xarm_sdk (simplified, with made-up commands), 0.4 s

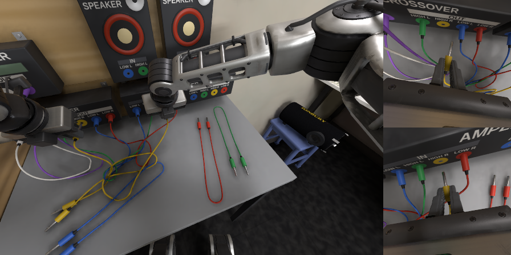R 485 90 890, 41 15 -90, 35 -94 0, 12. L 372 322 920, 41 6 -91, 22 -97 4, 12. Base. Head 0 49. Camera 118 0 1242, 66 0 -75, 0 -100 0
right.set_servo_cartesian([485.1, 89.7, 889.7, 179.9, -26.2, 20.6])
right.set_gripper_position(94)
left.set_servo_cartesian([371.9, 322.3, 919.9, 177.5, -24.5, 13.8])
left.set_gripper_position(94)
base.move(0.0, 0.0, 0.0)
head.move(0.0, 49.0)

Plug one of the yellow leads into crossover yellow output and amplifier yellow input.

right.set_servo_cartesian([486.0, 91.2, 888.2, 180.0, -26.3, 20.5])
right.set_gripper_position(0)
left.set_servo_cartesian([389.1, 339.7, 888.7, 180.2, -26.4, 19.9])
left.set_gripper_position(1)
